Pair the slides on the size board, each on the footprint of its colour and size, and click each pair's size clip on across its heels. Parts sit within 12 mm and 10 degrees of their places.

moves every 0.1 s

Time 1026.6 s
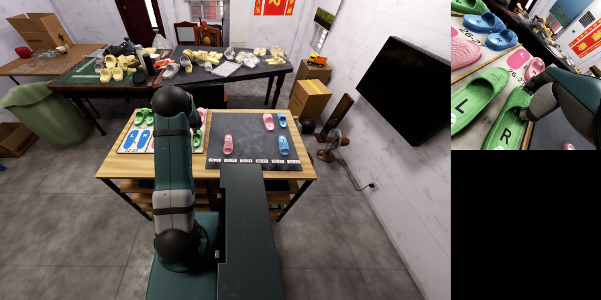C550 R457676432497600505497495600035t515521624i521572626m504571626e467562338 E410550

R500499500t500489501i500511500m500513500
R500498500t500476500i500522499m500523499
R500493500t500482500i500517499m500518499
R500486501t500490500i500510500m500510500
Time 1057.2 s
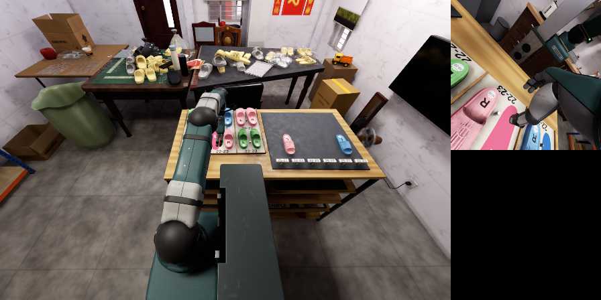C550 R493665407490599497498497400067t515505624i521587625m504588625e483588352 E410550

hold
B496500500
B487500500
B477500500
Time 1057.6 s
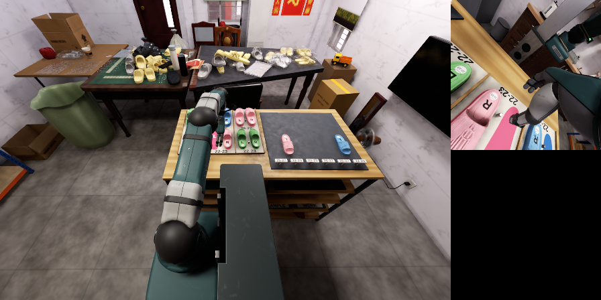C550 R493665407490599497498497400067t515505624i521587625m504588625e482588352 E410550

B467500501
B459500501
B451500501
B445500502
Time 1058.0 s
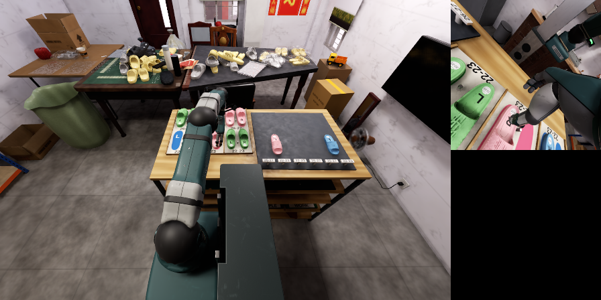C550 R493665407490599497499497400067t515505624i521587625m504588625e480588352 E410550

B439500502
B435500502
B432500502
B431500502
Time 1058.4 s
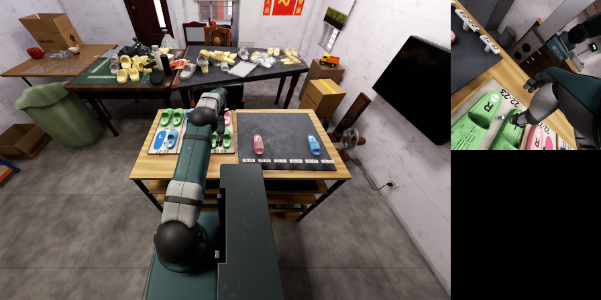C550 R493665407490599497499497400067t515505624i521587625m504588625e479588352 E410550

B430500502
B431500502
B434500502
B438500502
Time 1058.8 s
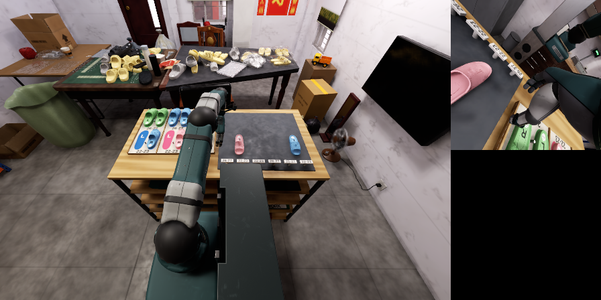C550 R493665407490599497499497400067t515505624i521587625m504588625e479588352 E410550

B443500501
B449500501
B457500501
B465500501
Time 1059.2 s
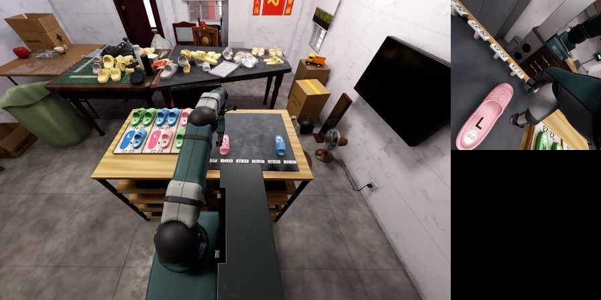C550 R493665407490599497499497400067t515505624i521587625m504588625e481588352 E410550

B474500501
B483500500
B493500500
hold
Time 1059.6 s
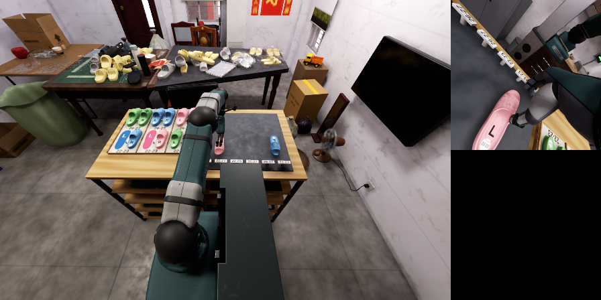C550 R493665407490599497499497400067t515505624i521587625m504588625e483588352 E410550

hold
hold
hold
R500503499
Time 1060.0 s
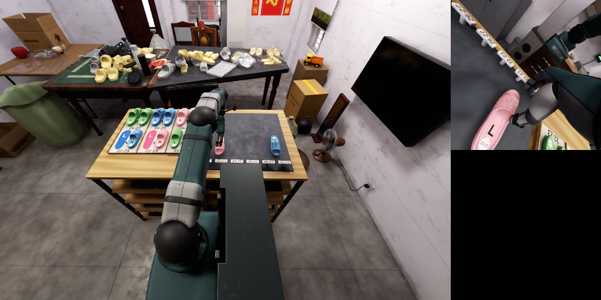C550 R493665407490599497499497400067t515505624i521587625m504588625e483588352 E410550

R501508498
R502514498
R501518498
R500520499
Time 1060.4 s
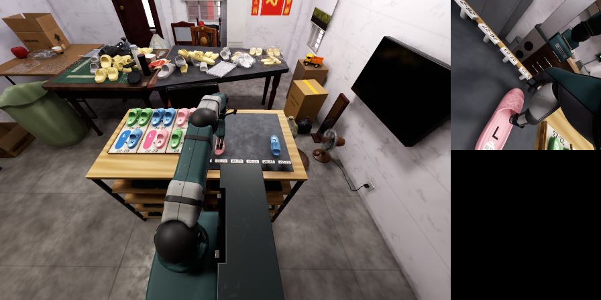C550 R493672406490599497498497400067t515505624i521587625m504588625e483590353 E410550

R500519499
R500515500
R500510500
hold
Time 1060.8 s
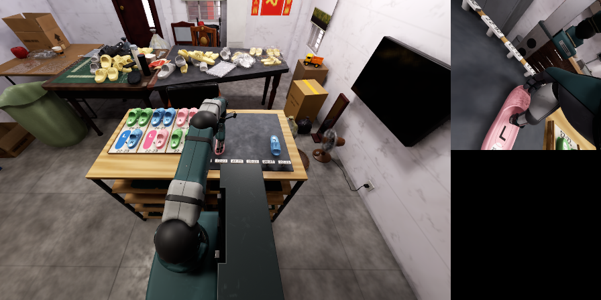C550 R493678406490599497498497400067t515505624i521587625m504588625e483593354 E410550

hold
hold
R500501500t500514500i500488500m500488500
hold
Rt500513500i500488500m500488500
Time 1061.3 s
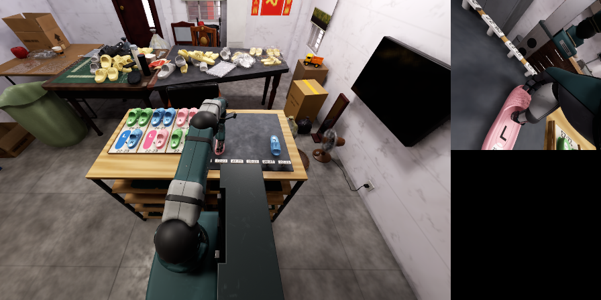C550 R493678406490599497498497400049t515515624i521579626m504579626e483593354 E410550

Rt500510500i500488500m500488500
Rt500509500i500495500m500489500
Rt500501501m500498500
R500498500t500501499i500498499m500500499
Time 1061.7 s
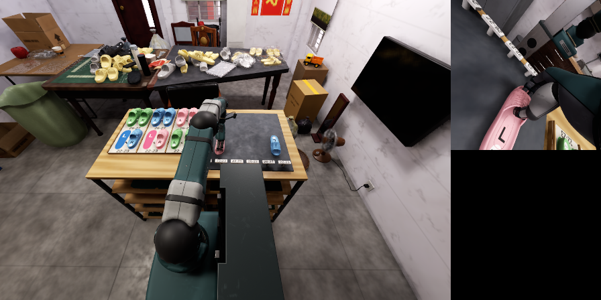C550 R493678406490599497498497400036t515521625i521572626m504571627e483593354 E410550

R500494500t500506498i500494498m500499498
R499484500501499501500t501511497i499492498m500496498
R498474502503496503500
R496467505506491506500i500493499m500495499
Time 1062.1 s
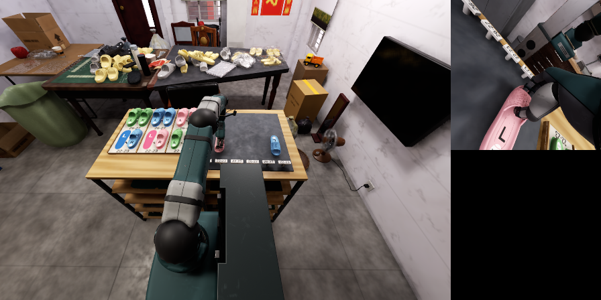C550 R493672406488599499501499400033t515523623i521570625m504571625e483589353 E410550

R494466507509485509500i500492499
R492473510513478513500t500508499
R489482514517471515500
R486492517521463516500
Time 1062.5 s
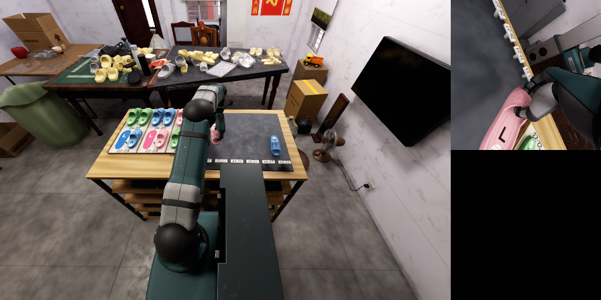C550 R489660411469595510530520407032t515523623i521570625m504571625e481577347 E410550

R485498518523456516500
R484500517524451513500
R484501517525449510500
R485500515525447506500
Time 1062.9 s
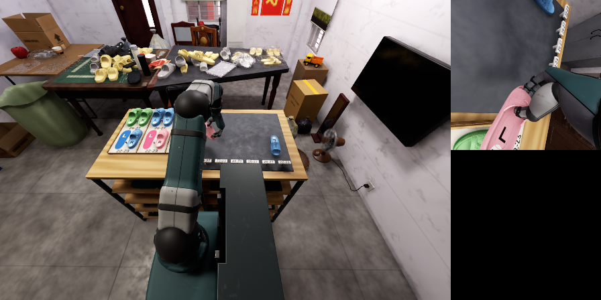C550 R481660419443582509572555458032t515523623i521570625m504571625e479566341 E410550

R487500513524447501500
R489499511523447497500
R490499510523447493500
R493499509523447488500
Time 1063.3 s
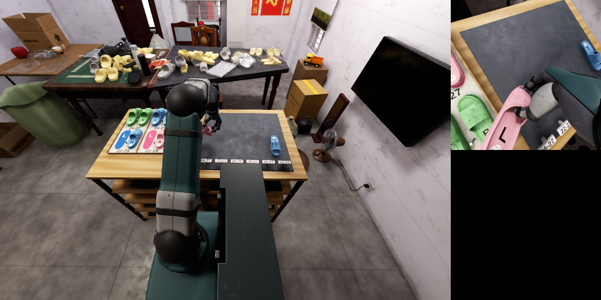C550 R476659423446583491575553540032t515523623i521570625m504571625e477559335 E410550

R495498508522448484500
R497498508521452481500
R498499508520457479500
R500499507517464479500
